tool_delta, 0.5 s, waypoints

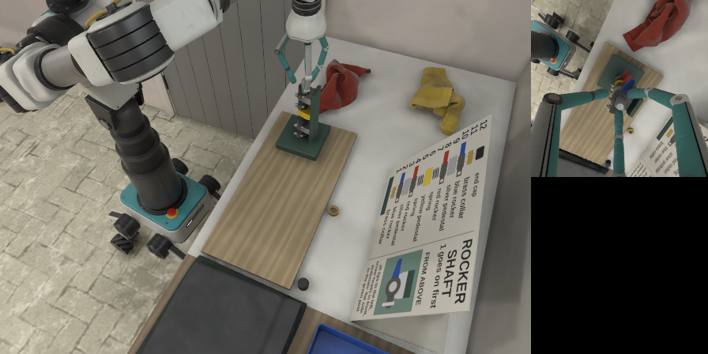R 57 709 750, 0 100 0, 90 0 -43, 35, tips 0 -26 199, 20 10 199, -20 10 199. Camera 937, -4 83 56, 100 5 0

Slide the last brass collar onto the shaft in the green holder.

R471448484500500511501t500502500i501502501m498502500
